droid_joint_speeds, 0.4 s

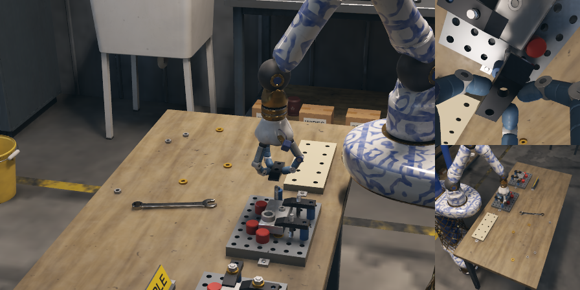R joints -46 26 -15 123 11 33 23, 377 202 111, 0 -1 -100, 100 0 0, 26, tips 0 -26 133, 14 11 131, -14 11 130. Torso joints 589. Base. Camera 62 1723 944, 26 -86 -44, -96 -28 -2

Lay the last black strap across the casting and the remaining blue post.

[-0.06, 0.08, 0.01, -0.04, 0.01, -0.03, 0.07, 0.93, 0.000, 0.000, 0.000, 0.000, 0.000, 0.000, 0.000, 0.000, 0.000, 0.000, 0.000, 0.000, 0.000]
